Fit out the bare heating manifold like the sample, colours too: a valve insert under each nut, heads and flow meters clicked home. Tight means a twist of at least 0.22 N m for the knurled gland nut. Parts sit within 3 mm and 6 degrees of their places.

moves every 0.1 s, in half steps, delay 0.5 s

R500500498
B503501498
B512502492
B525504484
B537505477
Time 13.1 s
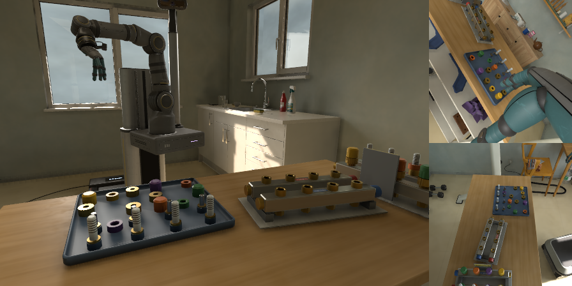C512 R393491486500600500566500425081t513490603i518589604m503590605e428450560

B548507470
B557508464
B563509460
B566509458
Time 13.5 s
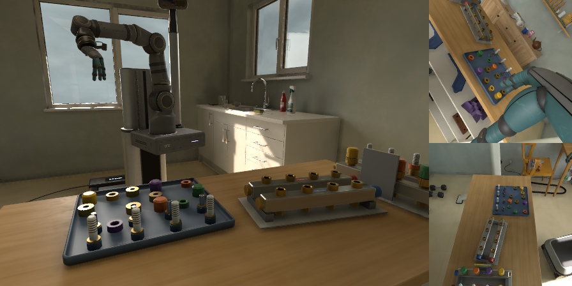C512 R394491486500600500565500424081t513490603i518589604m503590605e429450559

B568509457
B567509458
B562509460
B555508464
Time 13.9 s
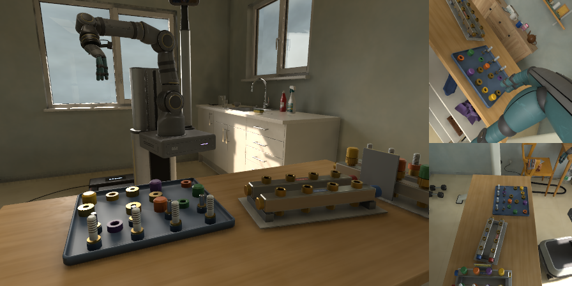C512 R402491474500600500558500419081t513490603i518589604m503590605e442450546

B547507470
B537505477
B525504484
B512502492
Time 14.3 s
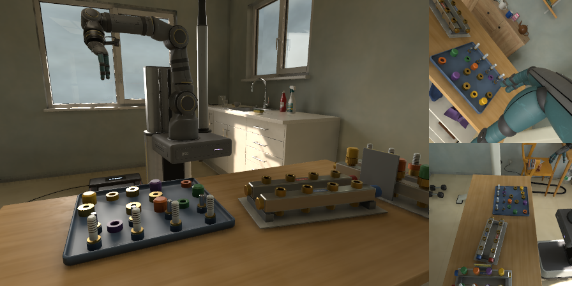C512 R411491459500600500548500412081t513490603i518589604m503590605e459450525

hold
hold
hold
hold
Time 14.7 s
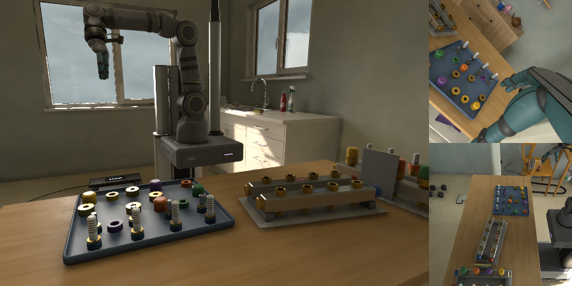C512 R415491448500600500541500409081t513490603i518589604m503590605e469450509

hold
hold
Ri501500500
Ri502500500m501500500
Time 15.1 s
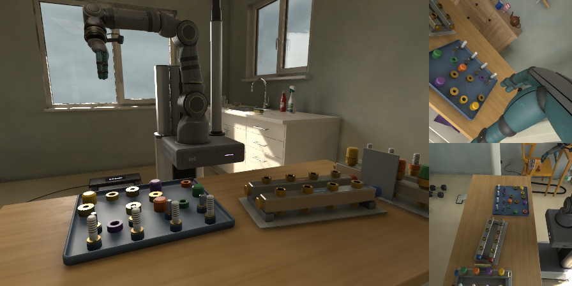C512 R415491448500600500540500408081t513490603i518589604m503590605e471450507

Rm502500500
hold
hold
hold
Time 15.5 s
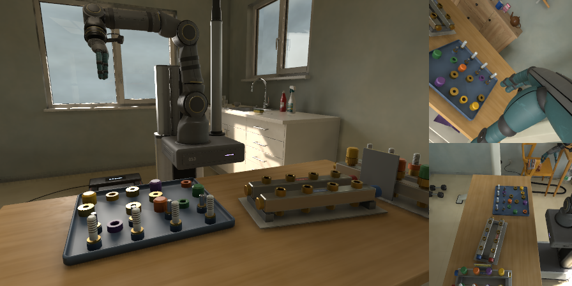C512 R415491447500600500540500408081t513490603i518589604m503590605e471450507

hold
R514514480t500501500i500496501m500498500
R530532463500502500500t500507501i500490501m500493500
R548552441500504500500t500511501i500486501m500488500
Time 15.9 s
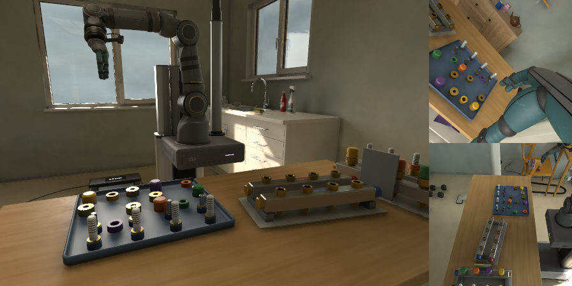C512 R415491447500600500540500408081t513490603i520589604m505590605e471450507

R559564427t500515501i500488500m500488500
R564570419500504500500t500513500i500489500m500488500
R567572414500506500500t500512500i500489500m500488500
R567574414t500512500i500489500m500488500
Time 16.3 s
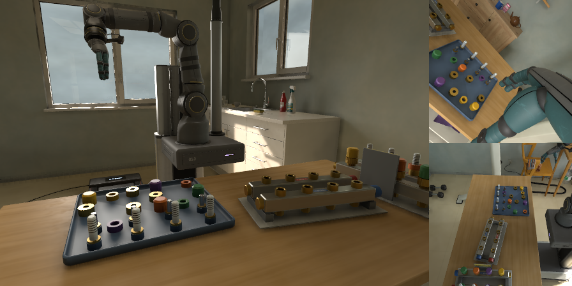C512 R416492446500600500540500408081t513490603i520587605m505589605e471450507

R567574414500506500500t500507500i500496500m500488500
R564570421i500495500m500495500
R559564427500504500500t500503500m500496500
R550550440t500503500m500498500
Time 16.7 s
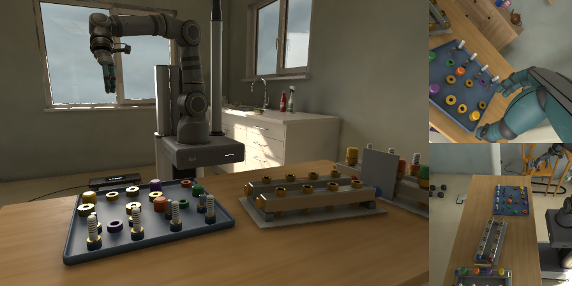C512 R425502435500600500538500408054t513506605i520571606m505574605e473450507

R537538454t500501500m500499500
R523524471498502500500t500509499i500495499m500495499
Rt500502500i500499500m500499500
hold
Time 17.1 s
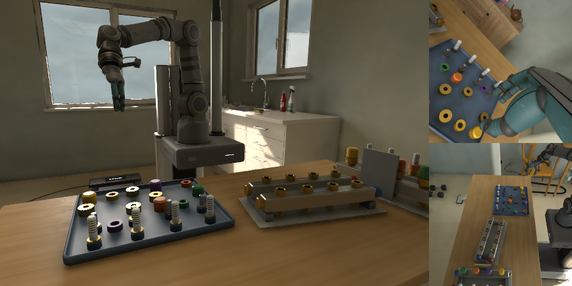C512 R437515421500600501535500406035t513514605i520562606m505563605e472450503

Ri500502500m500502500
hold
hold
R523488490500496502500
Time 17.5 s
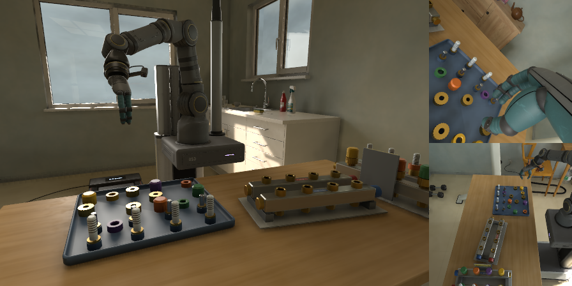C512 R442520415500600500535500406028t513519604i520559605m505560605e470451501

R550480479500490502500
R585480465500484500500
R608492454500478500500
R620510451500472500500
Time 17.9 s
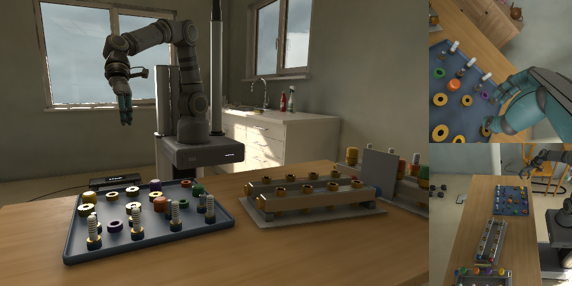C512 R442520415500600500534500406030t513518605i520560605m505561605e470451501

R625526449500470500500
R624542451500468500500
R618556451500466500500
R610572456500466498500
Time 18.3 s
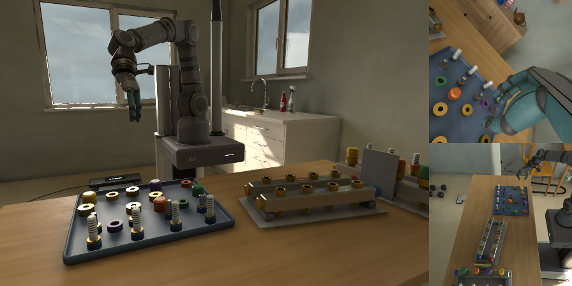C512 R452518410500600500541500409030t513518605i520560605m505561605e472450501

R600586459500466498500e464528427
R587600465500468498500
R571610470500468500500
R552616478500472500500
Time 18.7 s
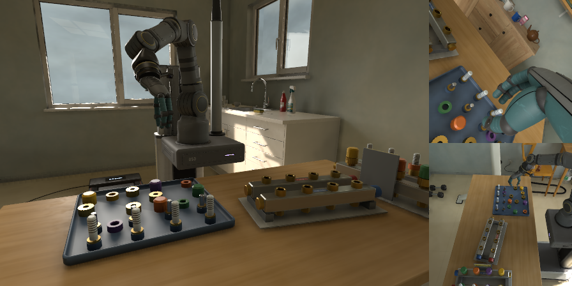C512 R470522403499600500554501416030t513518605i520560605m505561605e471451497

R537614484498476500500
R521600492498482500500
R512578497498486500500
R504548498
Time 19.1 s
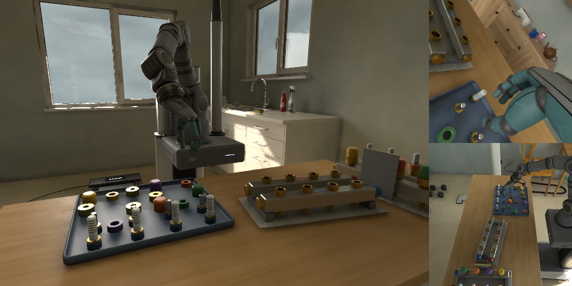C512 R485536397500600501569501427030t513518605i520560605m505561605e466455486

hold
hold
R500500500
hold
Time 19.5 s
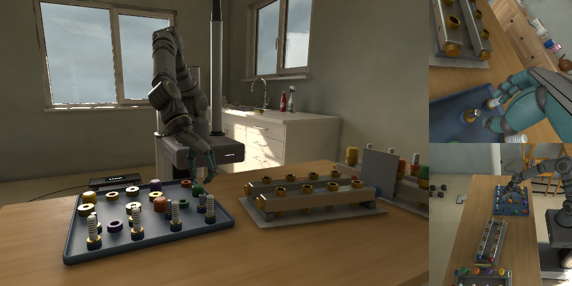C512 R491554395500600500578500437030t513518605i520560605m505561605e460463474

hold
R500520500t500506500i500496500m500496500
R500540502
R500550502502500498500i500496500m500496500
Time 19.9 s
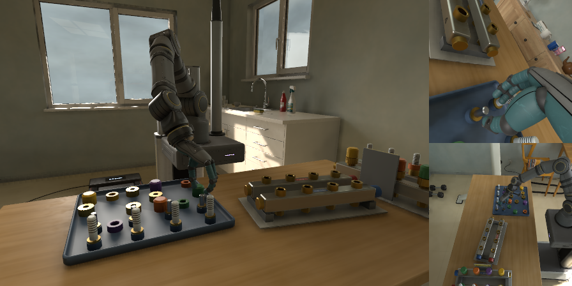C512 R492558394499600500579500439030t513518605i520560605m505561605e458466471

R500544502t500505500i500496500m500496500
R500528500t500504500i500496500m500496500
Rt500504500i500496500m500496500
Rt500505500i500496500m500496500
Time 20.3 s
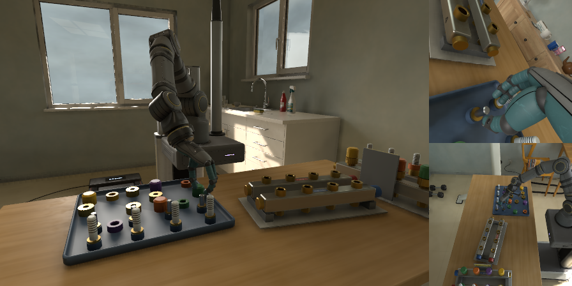C512 R492559394499600500579500439026t513520605i520559605m505559605e458466471

Rt500505500i500496500m500496500
Rt500505500i500495500m500496500
Ri500495500m500495500
Rt500500499i500498500m500495500
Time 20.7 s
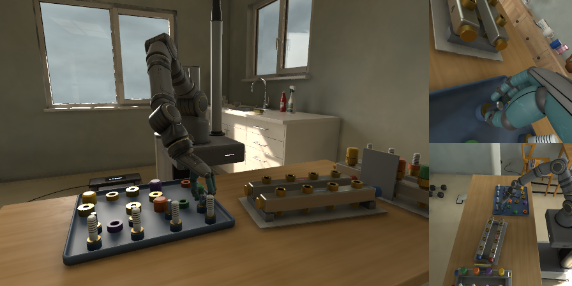C512 R492566395500600500579500439015t513526605i520554605m505554605e456470467

R500492500t500502499m500499500
R500460500t500507498i500498499m500499499
R500428500t501512496i499496498m500498498
R500430500t501512496i499495498m500497498
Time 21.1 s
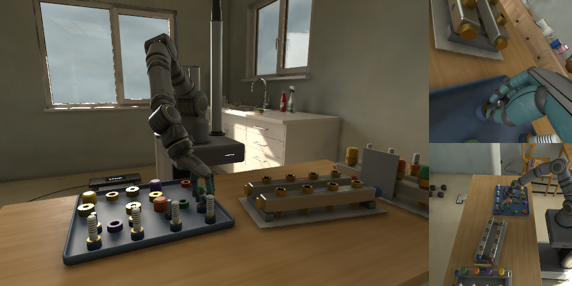C512 R492566395500600500579500439007t513530605i520550606m505550605e455470467

Rt501510497m500496498
Rt501510497i499494498m500495498
R500496498
hold
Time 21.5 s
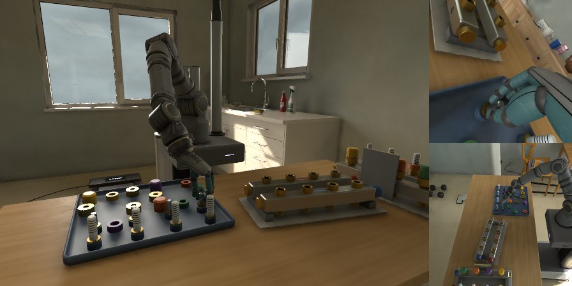C512 R492564395500600500579500439006t513531605i520549606m505549605e456469468

hold
R526486501
R555472504
R591462506
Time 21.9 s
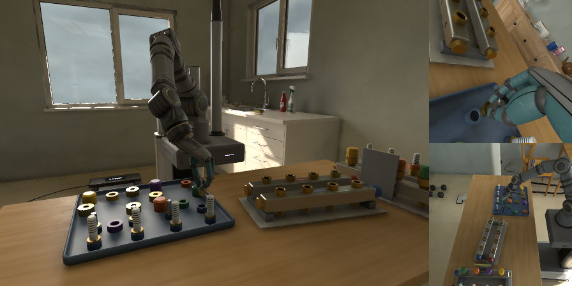C512 R492556395500600500579500439004t513532604i520549605m505549605e458465472

R613462508
R630466508
R636470510500502500500
R638472512
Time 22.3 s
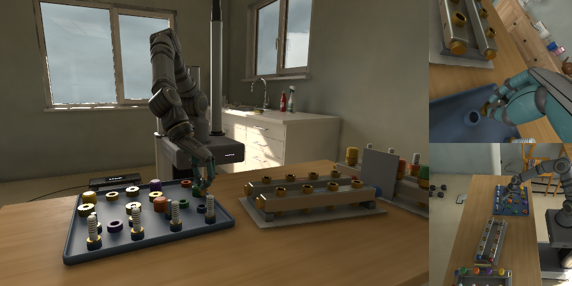C512 R493555395500600500579500439004t513532604i520549605m506549605e459465472

R638476512
R638478512
R638482510
R638484512500502500500
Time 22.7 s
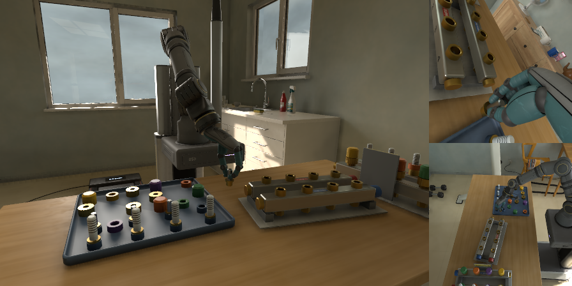C512 R514549396500600501579500439004t513532604i520549605m506549605e469462473

R638486512
R638486512
R640488511498502498500
R638492512
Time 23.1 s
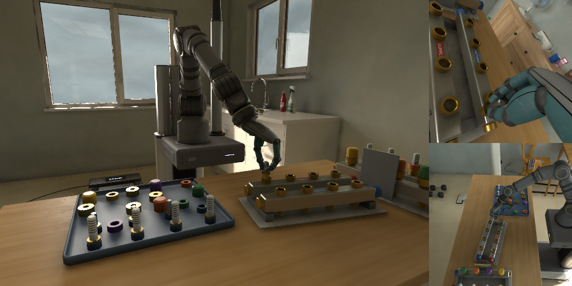C512 R533546398500600501579500439004t513532604i520549605m506549605e477461472

R638494512
R632498510
R622504509500502500500m499494497
R597510508
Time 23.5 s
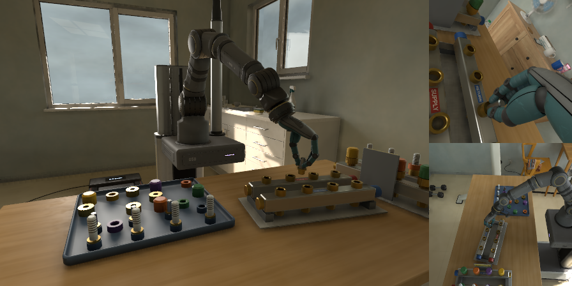C512 R556544400500600501578501438004t513532604i520549605m506549605e490464471

R569514507
R541512504
hold
hold
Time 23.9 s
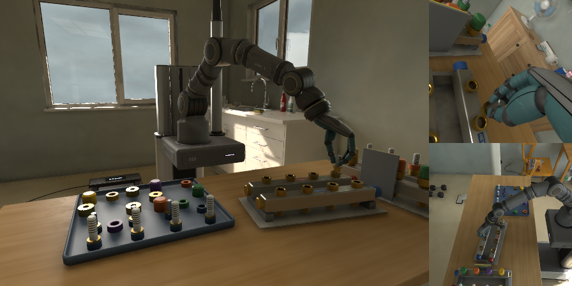C512 R578543401500600500578500437004t513532604i520549605m506549605e503470470

hold
hold
hold
hold
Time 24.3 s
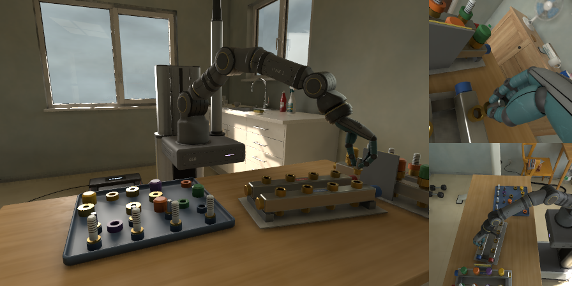C512 R590546402500600501577501437004t513532604i520549605m505548605e513479470

R496496498
hold
R496496498
hold
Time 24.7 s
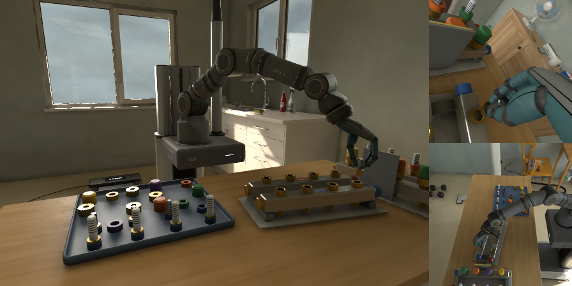C512 R590546402500600500577500437004t513532604i520549605m505548605e513479470

hold
R496506500495500494500
R494512501493500491500
R492520501
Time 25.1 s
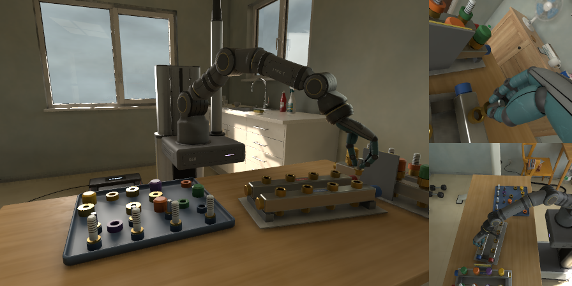C512 R589545402500600500577500437004t513532604i520549605m505548605e513479470

R494524501
R496524498
R498524498
R498522500i498493498m500496498
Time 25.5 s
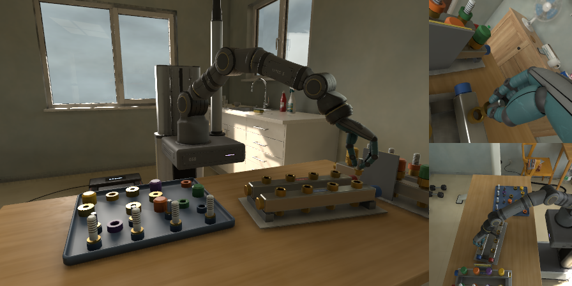C512 R589546402502600499577498437004t513532604i520549605m505548605e512478470

R498520500
R498514500
hold
hold
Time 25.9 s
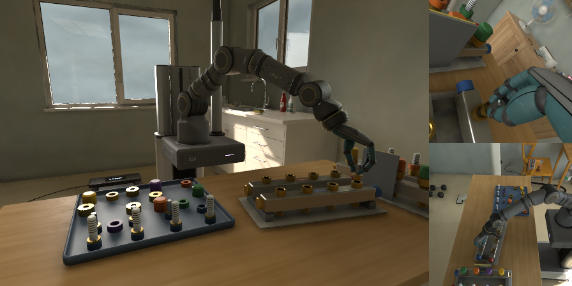C512 R589550402504600497577495437004t513532604i520549605m505548605e512478469

hold
Rt501507498i499495498
R498496500t500503499i500498499m500499499
Rt500499500i500501500m500501500
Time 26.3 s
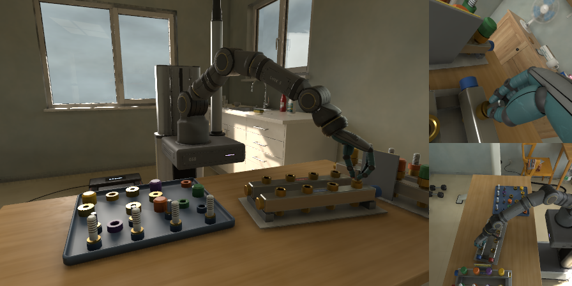C512 R589553402504600497577495437004t513532604i520549606m505548605e512479469

R498492500t500499500i500502500m500502500
R498468500t500498500i500502500m500502500
R494442499t500498500i500502500m500503500
R473422495t500494500i500505500m500506500
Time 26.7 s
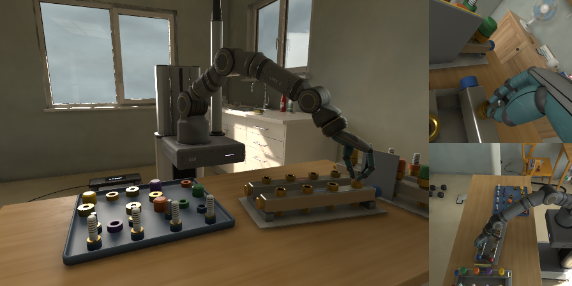C512 R589553402504600497577495437004t513532605i520549605m505548605e512479469

R445422492500498500500t500489500i500510500m500511501
R410440487m500508501
R384460484500496500500t500493500i500506500
R367480480500496502500m501501500
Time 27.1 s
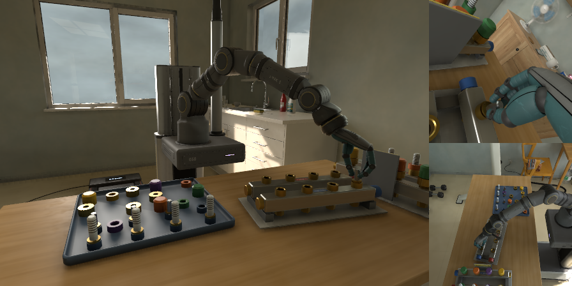C512 R589550402504600497577495437008t513530605i520551606m505550605e512478469

R359490481502496502500
R359496481502496502500
R357500481502496502500
R359502481502494502500
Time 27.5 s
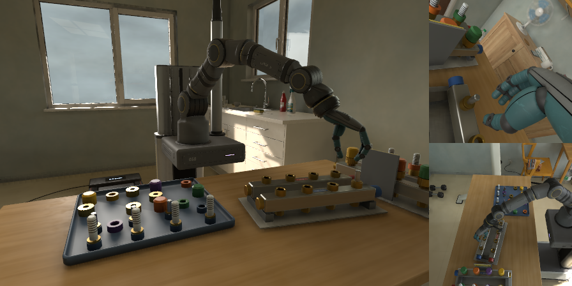C512 R580539401504600497578495437027t513520605i520560606m505560605e506471471

R359504481502494502500
R359506481502494502500
R359508479502494502500
R359512481
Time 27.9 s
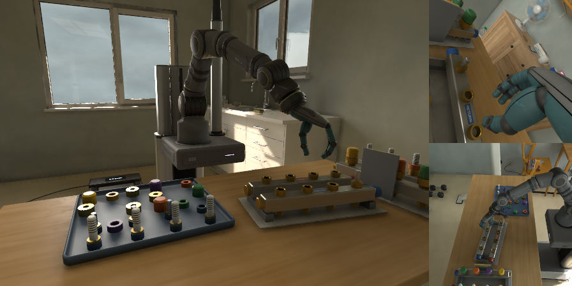C512 R558537398504600497579496439029t513519605i520561606m506560605e492464472

R361516480500494502500
R361518480500494502500
R361522480502494504500
R361524480
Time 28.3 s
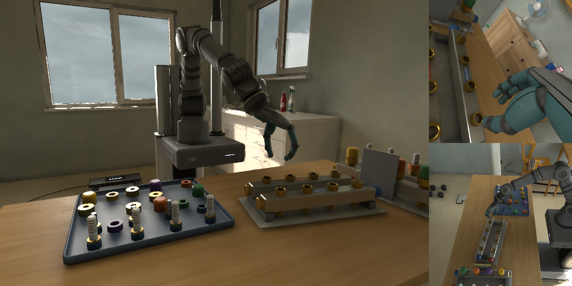C512 R535538395503600498581497442029t513518605i520561606m506560605e480461473

R363530480502496502500
R365538482500496502500
R369546482500496502500
R382556484500496502500
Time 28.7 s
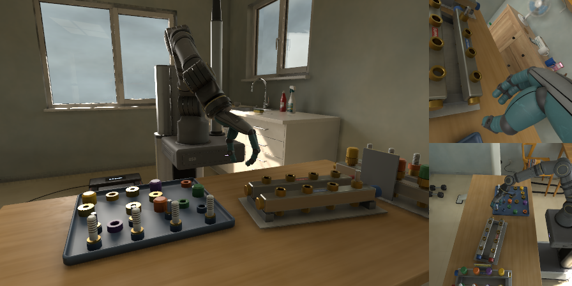C512 R510541391502600499583498445029t513518605i520561606m506560605e467462473

R398564485500496502500
R427566490
R455560493
R478540498
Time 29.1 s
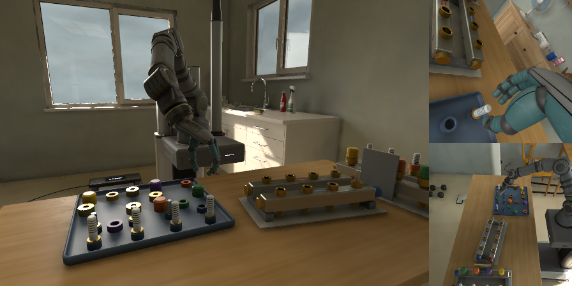C512 R491546389501600499584499446029t513518605i520561606m506560605e461465471

hold
hold
R502502500
hold
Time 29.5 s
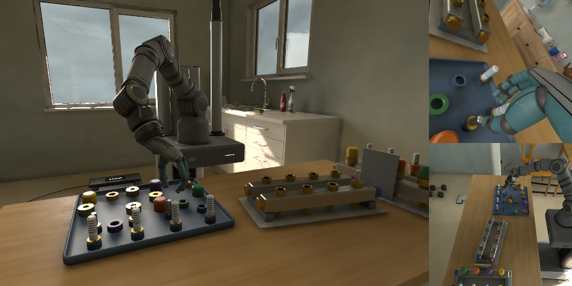C512 R474557386500600500585500448029t513518605i520561606m506560605e452473466

hold
hold
hold
R502500500
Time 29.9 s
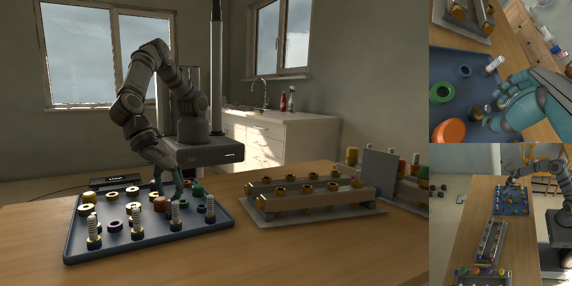C512 R473560386500600500585500448029t513518605i520561606m506560605e451474466

hold
hold
R502524502t500506500i500494500m500495500
R502546502
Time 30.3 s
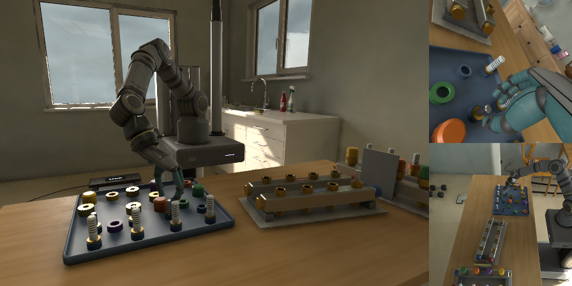C512 R473560386500600500585500448029t513518605i520561606m506560605e451474465

R502548502502500500500t500506500i500494500m500495500
Rt500505500i500494500m500494500
Rt500505500i500494500m500494500
Rt500505500i500494500m500494500
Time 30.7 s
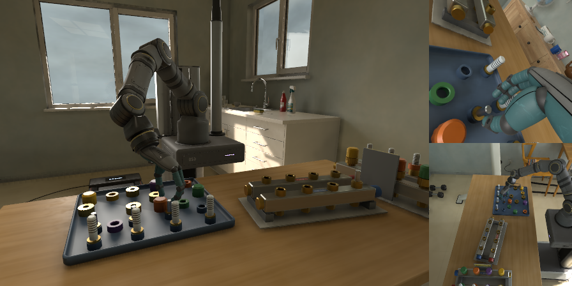C512 R473560386500600500585500448029t513519605i520561606m506560605e451474465

Rt500505500i500493500m500494500
Rt500505500i500493500m500494500
Rt500501499i500493499m500499499
R502494500t500505498i499498498m499498498
